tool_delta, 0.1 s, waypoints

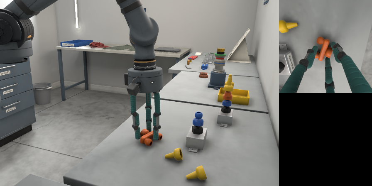R 28 343 693, 5 100 -5, -94 3 -34, 47. Camera 369, 0 30 95, 100 -1 0

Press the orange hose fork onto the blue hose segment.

R503499504490484501500
